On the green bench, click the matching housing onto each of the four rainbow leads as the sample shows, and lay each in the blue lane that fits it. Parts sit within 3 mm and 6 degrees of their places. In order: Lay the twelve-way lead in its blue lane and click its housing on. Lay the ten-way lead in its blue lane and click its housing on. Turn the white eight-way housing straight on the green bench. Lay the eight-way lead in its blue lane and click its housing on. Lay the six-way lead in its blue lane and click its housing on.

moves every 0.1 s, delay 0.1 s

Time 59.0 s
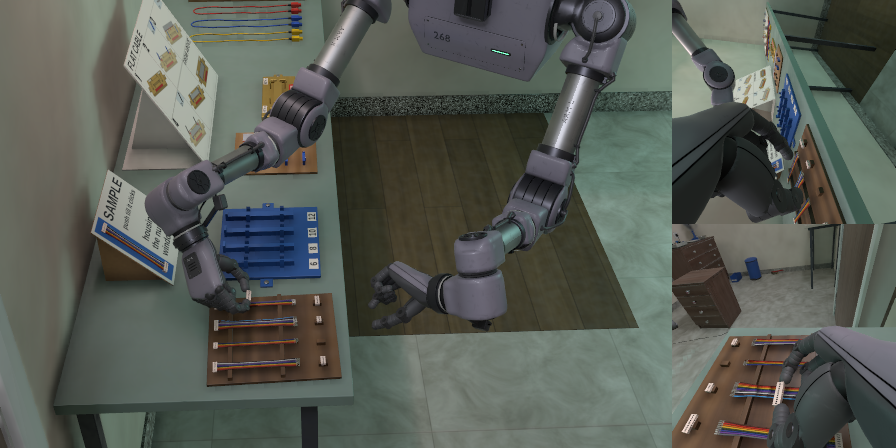C538 R463771535566574508496515401012t515527608i522563609m505544567r488541560l473538555e483727617 L517764521426567494520513403019t515477624i523430626m505456574r489460566l473463559e592741569

R543504479500499500500
R543504480
R541505481500499499500
R534505484
R526505487499499500500
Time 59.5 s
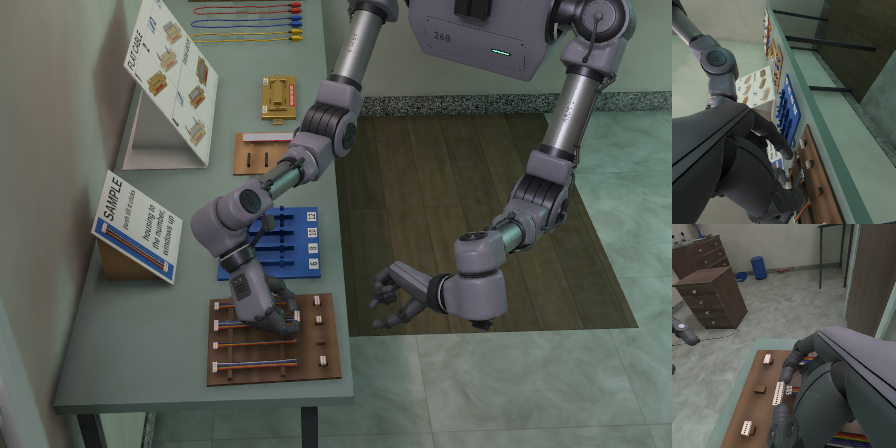C538 R483774526566574510497515401012t515527608i522563609m505544567r488541560l473538555e497730611 L518764521426567494520513403019t515477624i523430626m505456574r489460566l473463559e592741569

R518510492
R510514495
R504514498
R501510500
R500507501
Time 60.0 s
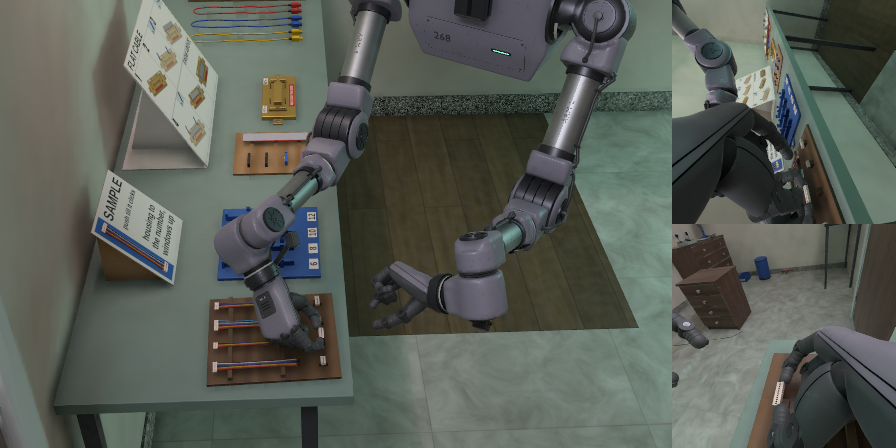C538 R494779520566574510499514401012t515527608i522563609m505544567r488541560l473538555e502729608 L518764521426567494520513403019t515477624i523430626m505456574r489460566l473463559e592741569

hold
hold
Ri500496498l500501501
Rt501504499i500495498m500500499
R500503502501500500500t501505499r500501499l500501500
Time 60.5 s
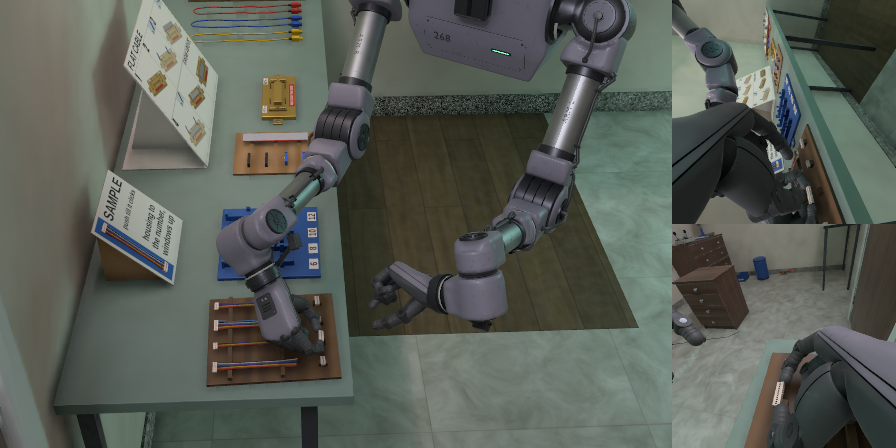C538 R493780520565576509498513401012t515527608i522563609m505544567r488541560l473538553e503729608 L518764521426567494520513403019t515477624i523430626m505456574r489460566l473463559e592741569

R501502502501500503500m500500498r500501498l500501499
R501500502500499507500m500500498l500501499
R501498502500499511500
R501499501499499513500t501504498i500497499
R502501500499500512500i500498499m500500501r500500501l500500501
